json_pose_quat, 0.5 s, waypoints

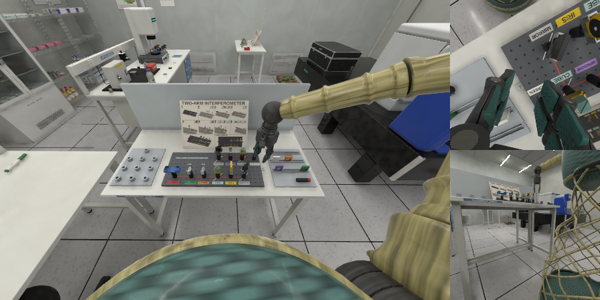R 605 -246 1024, 0 1 -100, 78 62 0, 40. Base. Camera 131 -10 1558, 70 -8 -71, -12 -99 0
{"arm": {"position": [0.605, -0.246, 1.024], "rotation": [0.001, -0.436, -0.900, -0.003], "gripper": 0.040}, "base": [0.000, 0.000, 0.000]}

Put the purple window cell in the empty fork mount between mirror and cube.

{"arm": {"position": [0.609, -0.357, 0.999], "rotation": [-0.001, -0.673, -0.740, 0.001]}}
